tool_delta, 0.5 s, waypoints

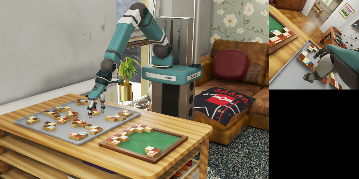R -180 532 1487, 2 100 -1, -61 0 -80, 44, tips 16 6 125, 16 87 125, 7 44 74. Base. Camera 610, 0 27 96, 100 0 0

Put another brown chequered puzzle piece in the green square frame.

R307460500501480510499t500500500i500500500m500499499 B500500500
